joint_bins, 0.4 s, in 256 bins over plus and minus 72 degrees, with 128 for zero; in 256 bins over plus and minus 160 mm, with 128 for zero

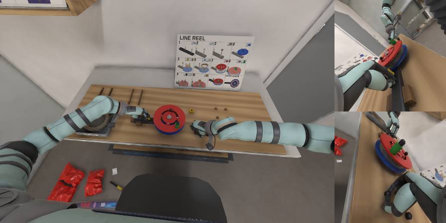R joints 57 58 -82 119 42 -49 63, 397 -110 13, 0 0 -100, 71 71 1, 4, tips 15 25 90, 15 47 92, 5 36 62. L joints 29 54 -38 99 112 -53 -43, 442 160 39, 8 -28 -96, -25 92 -29, 0, tips 13 -43 102, 18 -47 106, 3 -41 103. Torso joints 253. Base. Camera 123 6 588, 56 6 -83, 8 -100 -1

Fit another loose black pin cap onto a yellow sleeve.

136 134 130 137 140 122 130 1 129 130 127 129 125 127 128 128 125 128 128 128 128 128 128 128 0 128 128 128 128 128 128 128 128 128 128 128 128 128
